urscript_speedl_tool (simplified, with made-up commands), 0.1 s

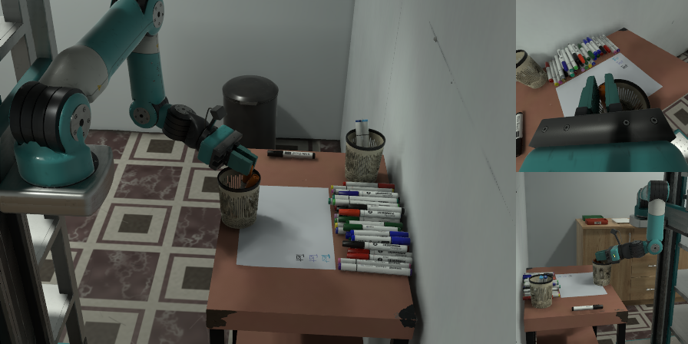R -4 803 1222, 84 27 -47, -49 0 -87, 13. Camera 949, 1 56 83, 100 -2 0

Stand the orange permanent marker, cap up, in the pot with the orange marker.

speedl(in_tool([-0.003, 0.000, -0.004, 0.00, 0.00, 0.00]), a=5)
rq_move(185)
